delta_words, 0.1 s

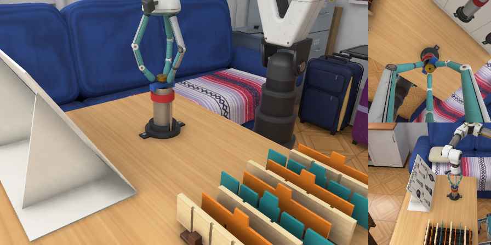R -47 244 745, 0 100 0, -71 0 71, 36, tips 0 -24 199, 21 12 199, -21 12 199. Camera 391, 1 44 90, 100 -2 0

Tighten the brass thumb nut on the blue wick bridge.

R near 1 ccw 37t500500500i499500500m501500500
